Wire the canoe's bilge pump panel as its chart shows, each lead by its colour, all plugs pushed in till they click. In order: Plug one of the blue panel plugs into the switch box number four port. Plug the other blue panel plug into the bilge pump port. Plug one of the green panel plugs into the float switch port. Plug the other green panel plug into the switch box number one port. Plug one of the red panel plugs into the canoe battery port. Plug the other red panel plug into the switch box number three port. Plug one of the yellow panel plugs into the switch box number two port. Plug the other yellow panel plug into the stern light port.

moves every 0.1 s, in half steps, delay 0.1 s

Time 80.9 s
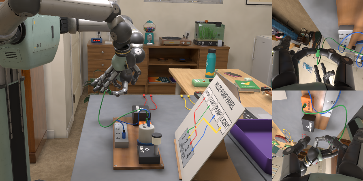C516 R492582561508591542406521472040t500470645i523602630m500528647r477602629e415505507 L474601584448562442584527453005t500514628i523422645m500491630r477423645e483536698

R469464510501476490500 L517472477473524501500
R469466510501478493500 L516472475473526501500
R474472510501480493500e485480502 L516472475471526502500
R476482511501482493500 L518472474471524502500
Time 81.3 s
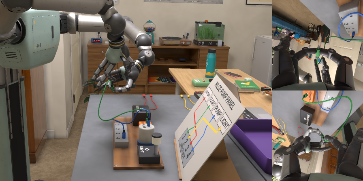C516 R485575563507590543414527457040t500470645i523602630m500528647r477602629e410501505 L478595579435549442573517434005t500514628i523422645m500491630r477423645e484536690

R479490512502484495500 L517472477473524501500
R487498514501488497500 L514474481476522502500
R492506514501492497500 L511478482480518502500
R493510513 L508484486485514502500
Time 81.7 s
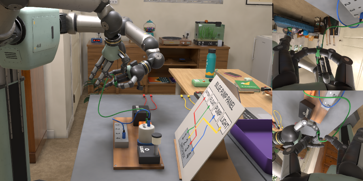C516 R482574565506589545420531448040t500470645i523602630m500528647r477602629e407499504 L482589573424536446559503419005t500514628i523422645m500491630r477423645e484536676

R494510510500498500500 L503490494489510501500
R496508509 L499494498
R499508510
hold
